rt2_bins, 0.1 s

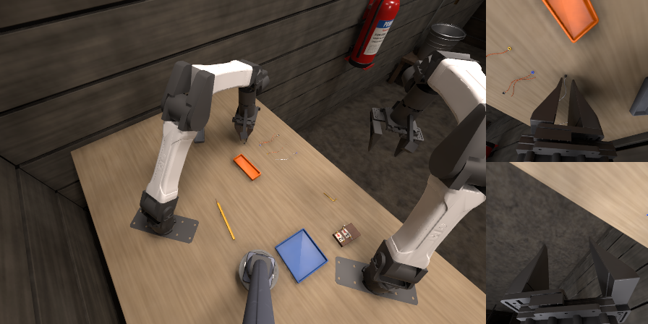R 398 -297 127, -1 5 -100, -1 100 5, 75. L 426 145 29, 0 1 -100, -4 100 1, 17. Head 14 55. Camera -90 18 635, 56 14 -82, 25 -97 0

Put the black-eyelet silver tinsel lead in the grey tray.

0 128 128 128 128 128 128 0 128 128 124 128 128 127 197 128 128
